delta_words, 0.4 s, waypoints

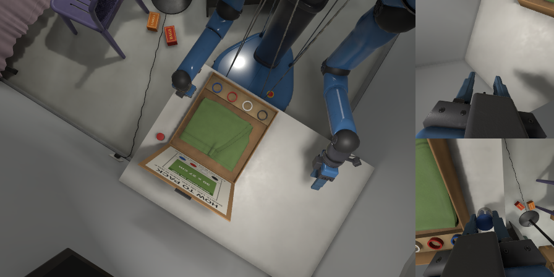R -98 1365 284, 0 100 0, -86 0 51, 35. L 396 1099 -99, -15 78 -61, 20 63 75, 44. Base. Camera 1445, 0 100 5, 100 0 0

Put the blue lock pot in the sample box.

R right 34 up 36 away 7 tipaway 0 close 3 L right 0 tipaway 0 B500500500
